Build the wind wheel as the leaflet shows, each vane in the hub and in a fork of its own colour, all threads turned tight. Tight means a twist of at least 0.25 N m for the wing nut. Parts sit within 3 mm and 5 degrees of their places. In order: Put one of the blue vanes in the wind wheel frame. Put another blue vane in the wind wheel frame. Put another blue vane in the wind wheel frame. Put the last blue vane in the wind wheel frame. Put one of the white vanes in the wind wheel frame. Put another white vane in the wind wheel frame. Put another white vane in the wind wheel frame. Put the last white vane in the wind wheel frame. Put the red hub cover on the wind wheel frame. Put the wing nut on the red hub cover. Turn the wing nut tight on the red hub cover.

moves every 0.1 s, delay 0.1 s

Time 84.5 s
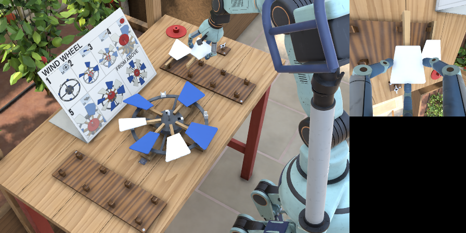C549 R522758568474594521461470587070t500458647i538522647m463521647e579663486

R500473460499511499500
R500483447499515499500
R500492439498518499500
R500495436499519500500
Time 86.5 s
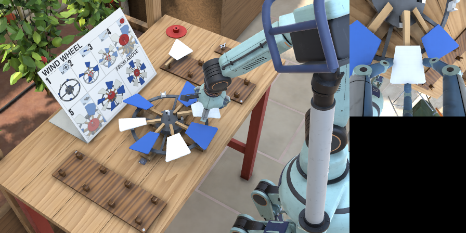C549 R524764491496594534533469589070t500458647i538522647m463521647e595652460

hold
hold
hold
hold
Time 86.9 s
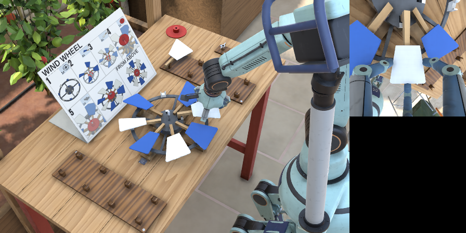C549 R524764491496594534533469589069t500457647i538521647m463521647e595652460

R500501500
R501501499501501499500
R501502499
R500502500500500500500
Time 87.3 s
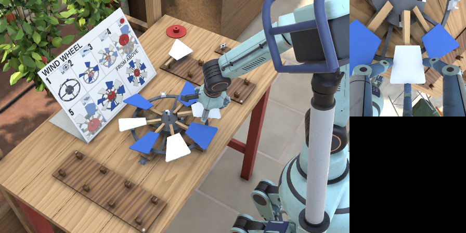C549 R524764490497594535534468588069t500457647i538521647m463521647e595653460

R500502500
R500502500
R500502500
R500503500
